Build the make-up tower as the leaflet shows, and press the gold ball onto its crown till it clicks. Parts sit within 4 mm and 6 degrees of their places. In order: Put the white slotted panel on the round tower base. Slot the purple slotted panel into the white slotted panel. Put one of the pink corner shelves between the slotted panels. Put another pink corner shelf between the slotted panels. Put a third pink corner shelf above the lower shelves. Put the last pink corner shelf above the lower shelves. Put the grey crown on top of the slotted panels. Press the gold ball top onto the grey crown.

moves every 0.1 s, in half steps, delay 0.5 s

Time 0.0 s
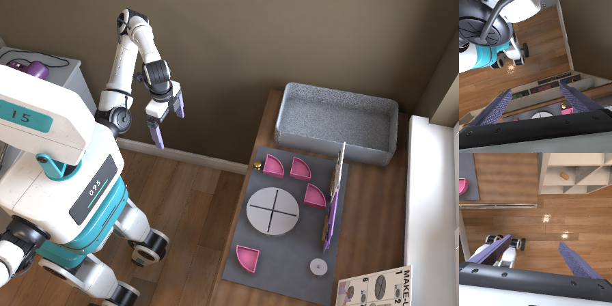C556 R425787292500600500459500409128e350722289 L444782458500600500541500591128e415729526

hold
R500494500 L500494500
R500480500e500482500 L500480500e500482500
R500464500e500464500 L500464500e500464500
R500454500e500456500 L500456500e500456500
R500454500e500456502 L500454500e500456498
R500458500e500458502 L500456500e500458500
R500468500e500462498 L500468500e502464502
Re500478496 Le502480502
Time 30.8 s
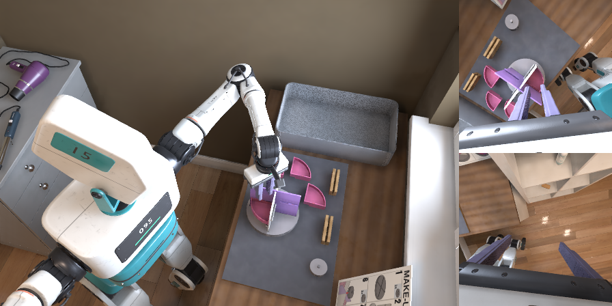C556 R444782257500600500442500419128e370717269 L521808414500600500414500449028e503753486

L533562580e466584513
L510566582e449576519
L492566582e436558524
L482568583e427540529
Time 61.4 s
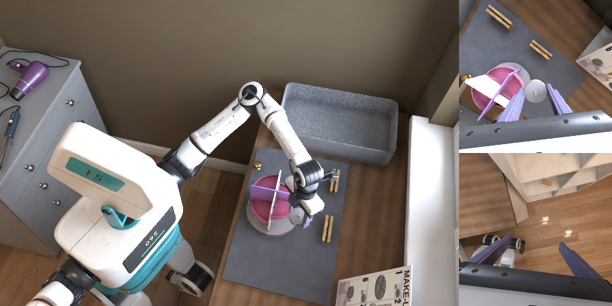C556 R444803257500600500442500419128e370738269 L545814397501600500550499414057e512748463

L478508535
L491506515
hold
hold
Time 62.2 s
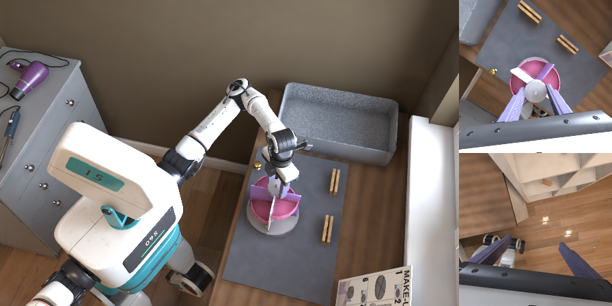C556 R444803257500600500442500419128e370738269 L530812420500600500550500414057e503769485

L500512500
L500514500
L500514500
L500514500
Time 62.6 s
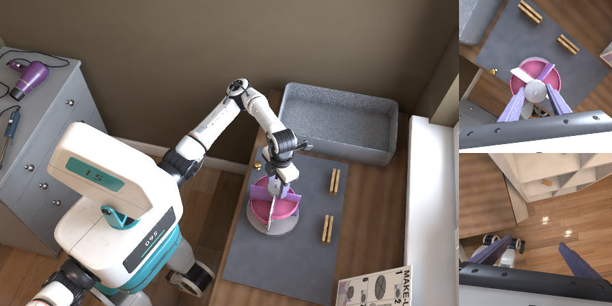C556 R444803257500600500442500419128e370738269 L530812420500600501550501414057e503769485

L500516500
L500510500
hold
L500504500502500500500
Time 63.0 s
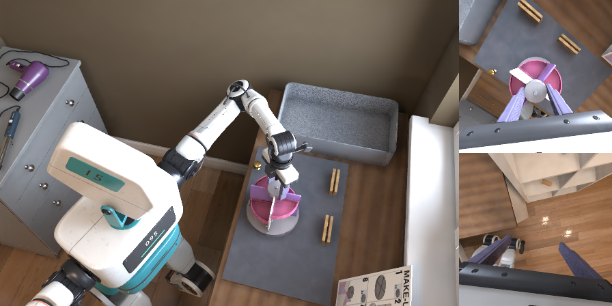C556 R444803257500600500442500419128e370738269 L530815420500600501550501414057e503771486

hold
hold
L500504500500500500519
hold
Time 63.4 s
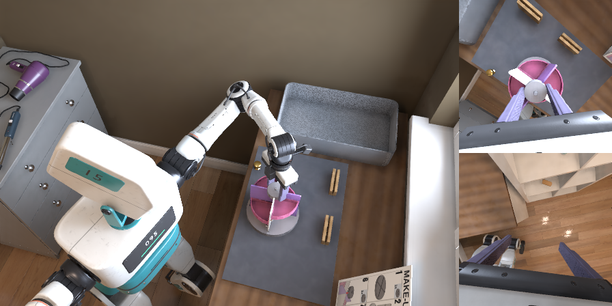C556 R444803257500600500442500419128e370738269 L530817420500600501550500414057e503772486

hold
hold
hold
hold
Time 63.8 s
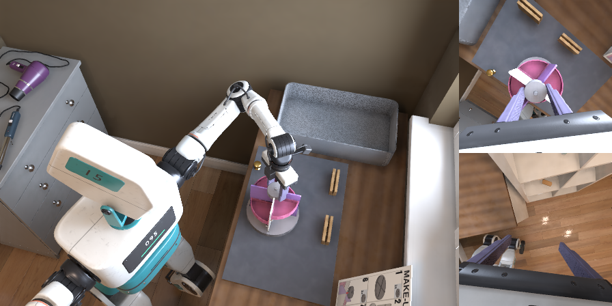C556 R444803257500600500442500419128e370738269 L530817420501600501550500414057e503772486

L500496500
L500480500
L499462502
L495464514
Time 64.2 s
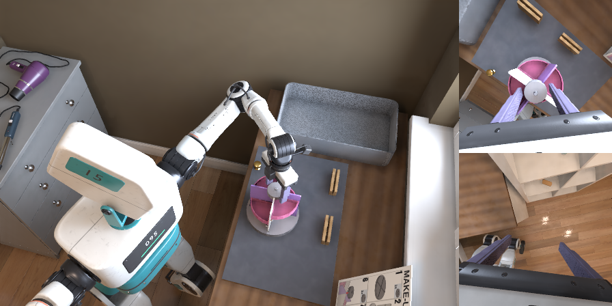C556 R444803257500600500442500419128e370738269 L530818420500600501550501414076e503772486

L492476525
L493484529
L493484529e490516511
L494486524e486498510
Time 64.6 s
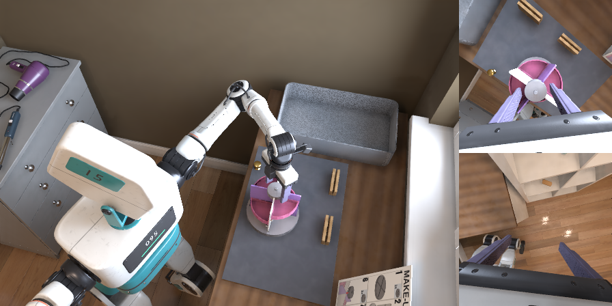C556 R444803257500600500442500419128e370738269 L530815420501600501550501414076e503771486

L493490520e481490513
L493494520e477490516
L493494522e479492514
L493494522e477490514
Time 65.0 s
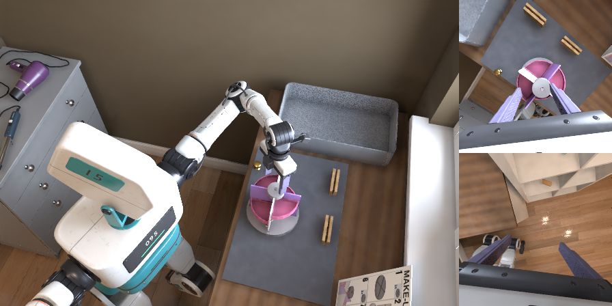C556 R444803257500600500442500419128e370738269 L529809426501600501550500414076e501774488

L493494520e477490514
L493494520e475490515
L493494520
L493494522
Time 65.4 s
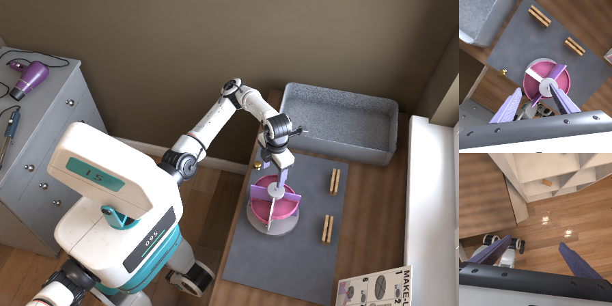C556 R444803257500600500442500419128e370738269 L527807430501600501550500414076e498773490

L490504535e436460522
L483520564e386438531
L479540580e368440525
L481562573498500500500e390466515
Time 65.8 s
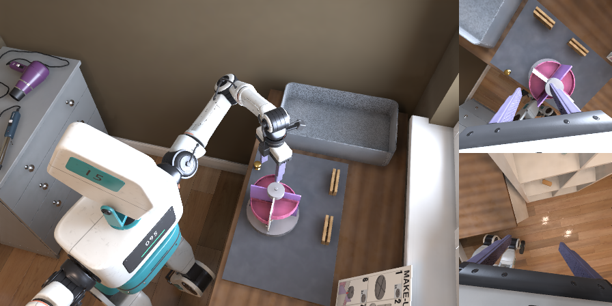C556 R444803257500600500442500419128e370738269 L526806435500600501550500414076e491770494

L487582563e422496511
L489590556e445510510
L490592550e457520511
L489592548e467520508
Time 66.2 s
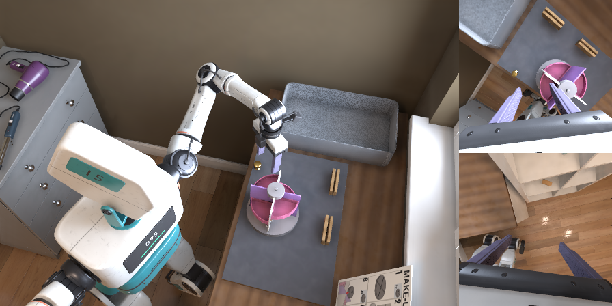C556 R444803257500600500442500419128e370738269 L523808446500600501551501414076e478762498

L490584544
L492566533
L493542522
L497518511
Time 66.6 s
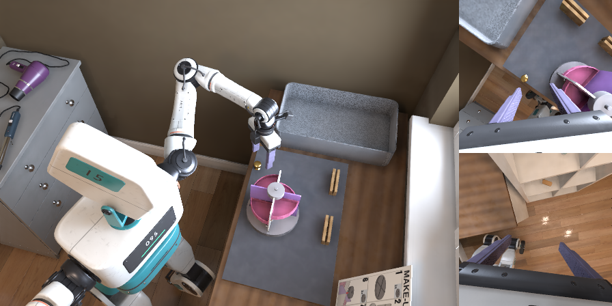C556 R444803257500600500442500419128e370738269 L520827459500600500550500414076e459760501

hold
hold
L500504500500500500478
L498512500
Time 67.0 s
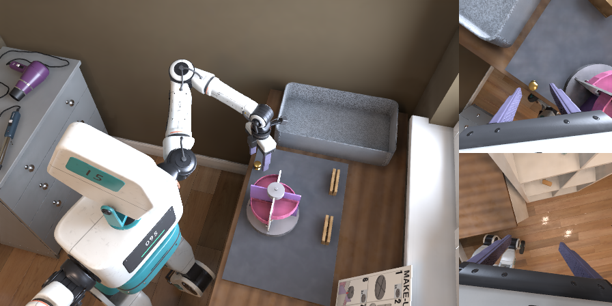C556 R444803257500600500442500419128e370738269 L518844468500600500550500414076e453762502

L499520502
L500526500
L500534500
L500538500
L500524500
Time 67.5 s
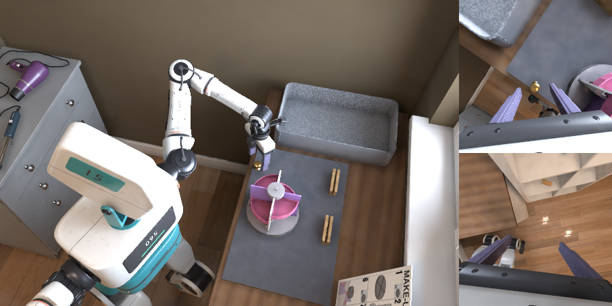C556 R444803257500600500442500419128e370738269 L518845469500600500550500414076e453762502

L500508500
hold
hold
L500500500500500500460
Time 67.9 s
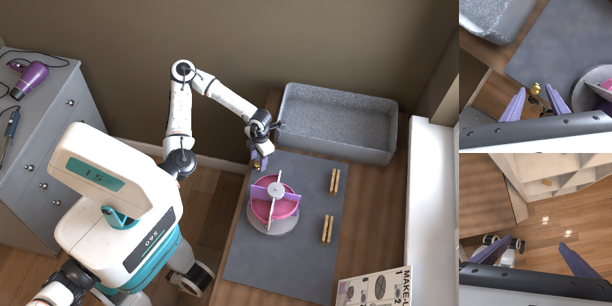C556 R444803257500600500442500419128e370738269 L518851469500600500550500414054e454762502

L500500500500500500460
L500500500500500500460
L500500500500500500460
L500500500500500500470
hold
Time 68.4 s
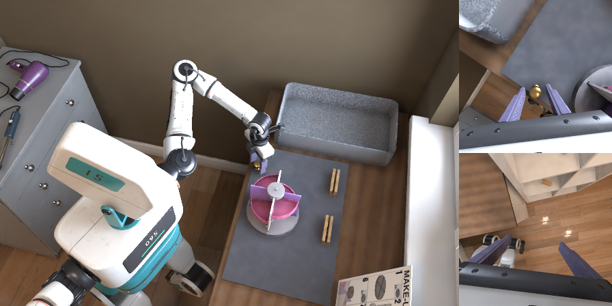C556 R444803257500600500442500419128e370738269 L518854469500600500550500414054e455763502

L500496500
L501482498e494504501
L500464492e492502500
L500442477e498496499
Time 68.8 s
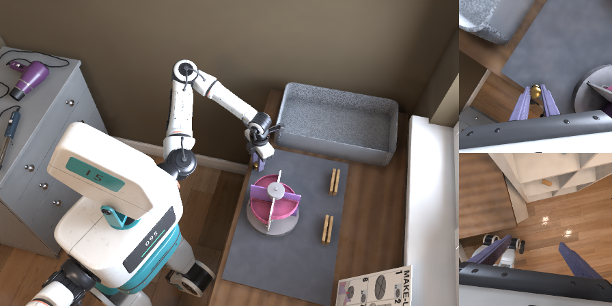C556 R444803257500600500442500419128e370738269 L518854469500600500550500414027e455763502

L501426465e504494499
L501420454e515498500
L503418448e529500499
L507418445e543500497
L508420440e555502496
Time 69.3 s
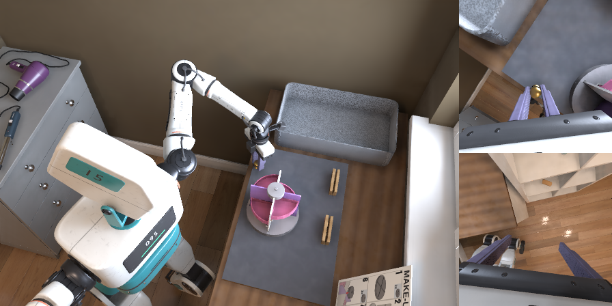C556 R444803257500600500442500419128e370738269 L518850468500600500550500414027e454763502

L511424437
L514428434e576492483
L519434427e575468471
L524444422e577462462
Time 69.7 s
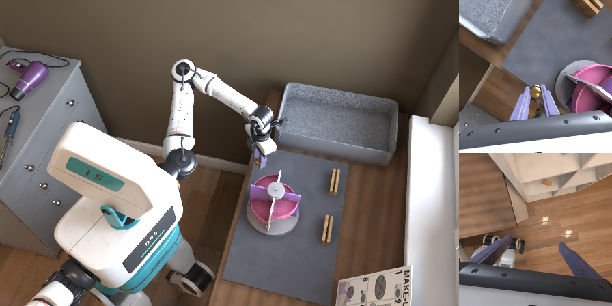C556 R444803257500600500442500419128e370738269 L518833459501600501550500414027e457762502

L528462423e578476460
L531478426e565470457
L530490432e538446453
L527498442e522442455
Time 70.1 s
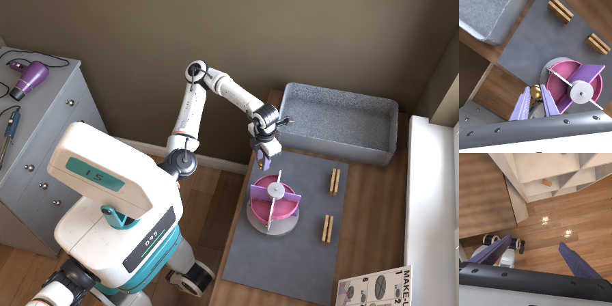C556 R444803257500600500442500419128e370738269 L521815445501600501550500414027e471761500

L519502460
hold
hold
hold
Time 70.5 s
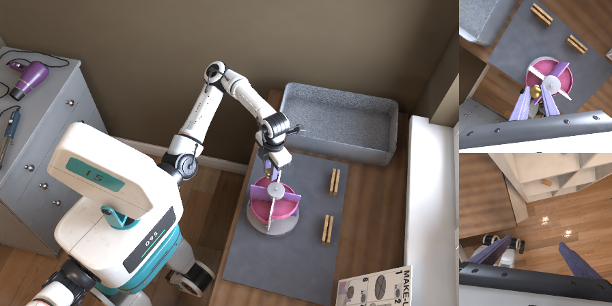C556 R444803257500600500442500419128e370738269 L526806429500600501550501413027e487753490

L500502498
L501506498
L502512500
L500514500
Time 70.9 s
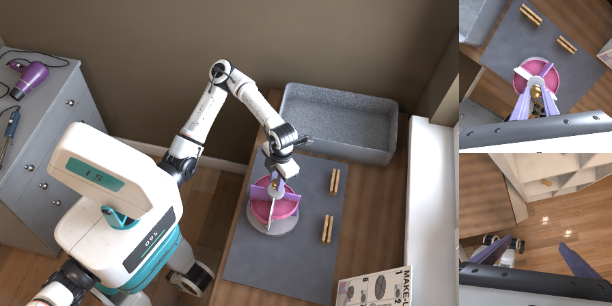C556 R444803257500600500442500419128e370738269 L530806420500600501550501413027e490745483

L500512500
L500510500
L500512500
L500512500
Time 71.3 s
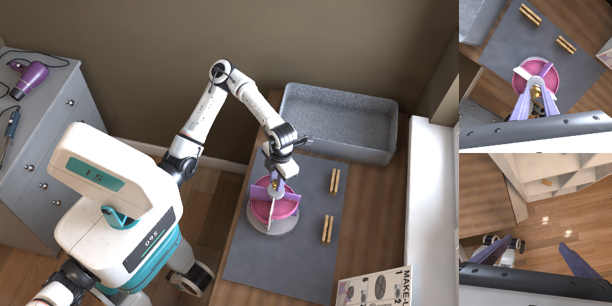C556 R444803257500600500442500419128e370738269 L530807420500600500550500413027e490745484

L500512500
L500514500
L500520500
L500524500
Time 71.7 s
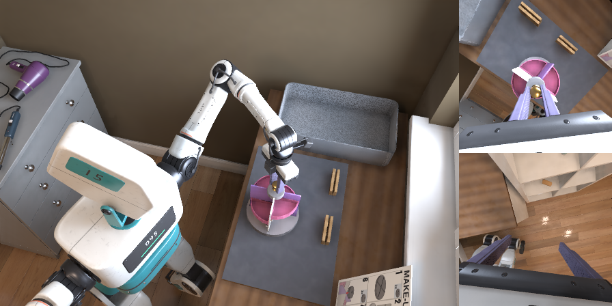C556 R444803257500600500442500419128e370738269 L530809420500600500550500414027e491746484

L500528500
hold
hold
L500520500
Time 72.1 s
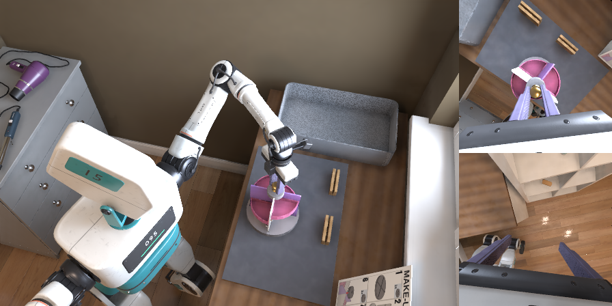C556 R444803257500600500442500419128e370738269 L530811420501600500550500414027e491747484

L500510500
L500502500
L500494500
hold
hold
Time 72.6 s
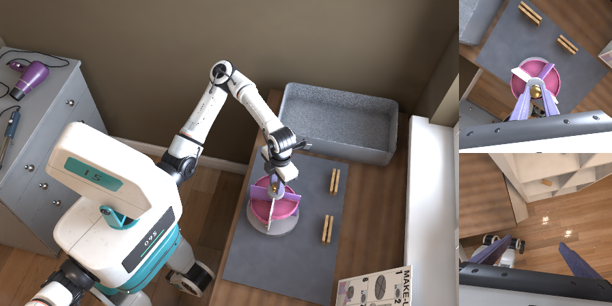C556 R444803257500600500442500419128e370738269 L530811420501600500550500414027e491747484

L500498500
hold
hold
hold
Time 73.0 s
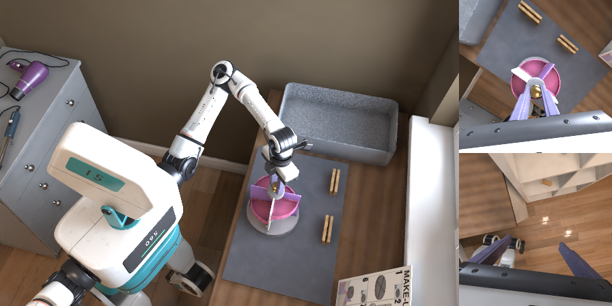C556 R444803257500600500442500419128e370738269 L530811420500600500550500414027e491747484

L500504500
L500508500
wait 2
L500502500500500500540
L500502500500500500540
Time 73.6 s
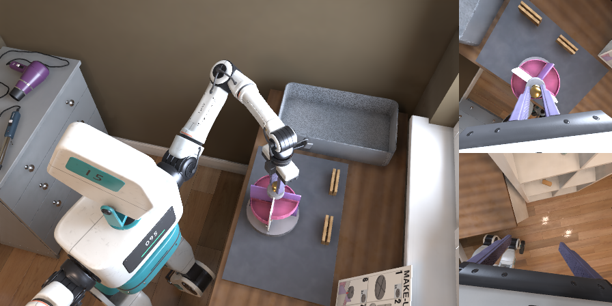C556 R444803257500600500442500419128e370738269 L530810420500600500550500413027e491746484

L500502500500500500540
L500502500500500500540
L500500500500500500540
L500498500500500500540
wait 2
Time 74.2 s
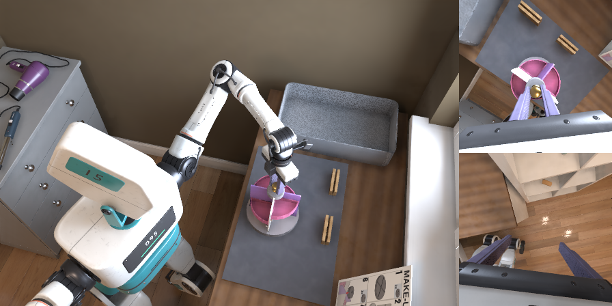C556 R444803257500600500442500419128e370738269 L530811420500600500550500414027e491747484

hold
hold
L500498500
L500478500
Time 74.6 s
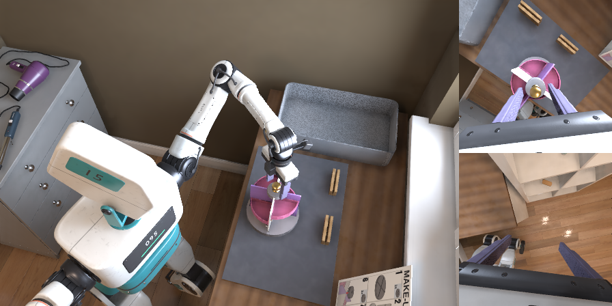C556 R444803257500600500442500419128e370738269 L530811420500600500550500414074e491747484

L498456500
L486438503
L471430507
L446440516
L427458521
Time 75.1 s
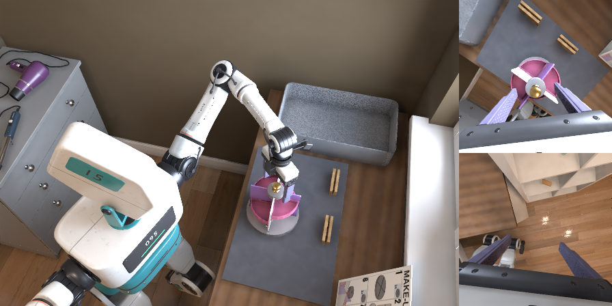C556 R444803257500600500442500419128e370738269 L530811420500600500550500414100e491747484

L419474523e449508527
L419482523e440502523
L432488517e451502519
L452492512
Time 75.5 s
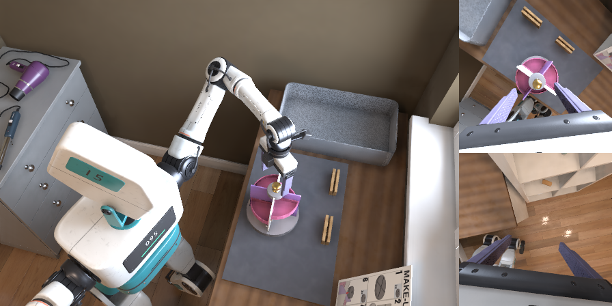C556 R444803257500600500442500419128e370738269 L527798421501600500550500414100e487742484

L475498508
hold
hold
hold
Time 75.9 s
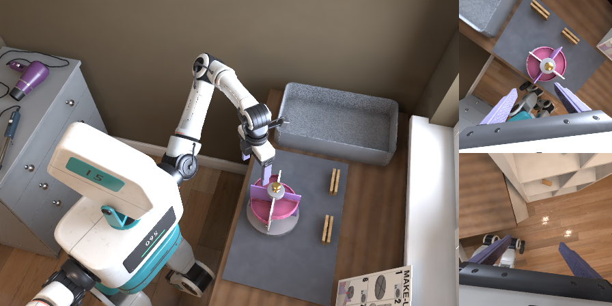C556 R444803257500600500442500419128e370738269 L510791426501600500550499414100e475743490

hold
hold
hold
hold
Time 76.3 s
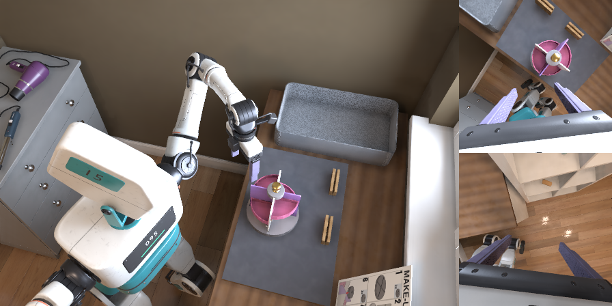C556 R444803257500600500442500419128e370738269 L504790428501600500550500414100e471744492

hold
hold
hold
hold
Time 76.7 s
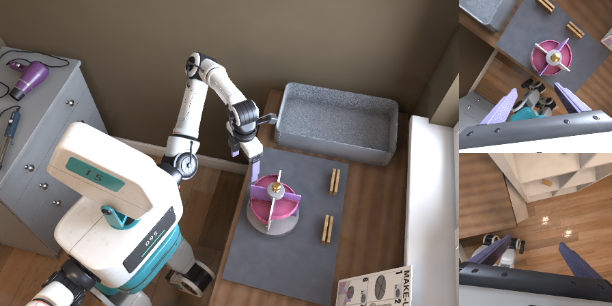C556 R444803257500600500442500419128e370738269 L504790428500600500550500414100e471744492

hold
hold
hold
hold
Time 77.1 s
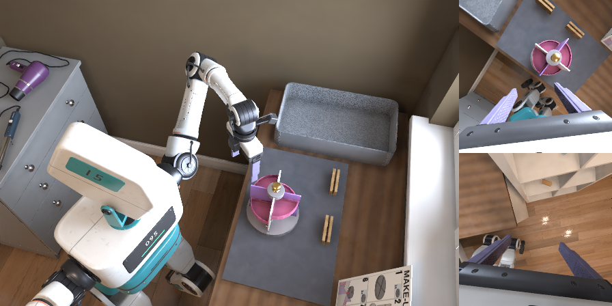C556 R444803257500600500442500419128e370738269 L504790428500600500550500414100e471744492

done
